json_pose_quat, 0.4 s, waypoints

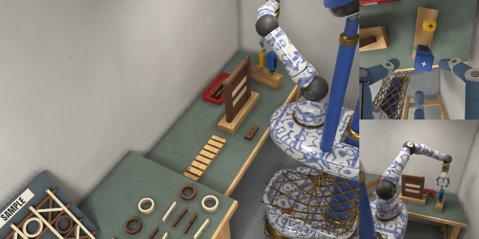R 408 -360 273, -1 -1 -100, -61 -79 1, 74, tips 0 -45 147, 39 23 146, -39 23 147. Base. Camera -239 1207 1395, 49 -53 -69, -82 -55 -15
{"arm": {"position": [0.408, -0.360, 0.273], "rotation": [0.005, 0.946, -0.323, -0.002], "gripper": 0.074, "thumb": [0.000, -0.045, 0.147], "index": [0.039, 0.023, 0.146], "middle": [-0.039, 0.023, 0.147]}, "base": [0.000, 0.000, 0.000]}

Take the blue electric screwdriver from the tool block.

{"arm": {"position": [0.405, -0.373, 0.265], "rotation": [0.004, 0.920, -0.391, -0.004], "gripper": 0.075, "thumb": [0.000, -0.044, 0.147], "middle": [-0.040, 0.023, 0.147]}}
